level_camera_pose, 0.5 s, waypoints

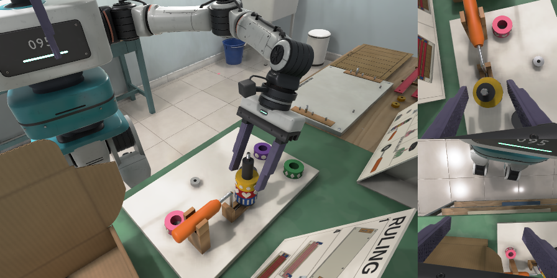R -367 169 463, 0 100 0, 84 0 54, 128. L 64 429 398, -30 92 -25, -63 0 78, 70. Base. Camera 549, -3 63 78, 100 5 0
R408542366500600500584500554128 L516607350470592475437500578070 B500500500

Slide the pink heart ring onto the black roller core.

L503596345468594491475501597074
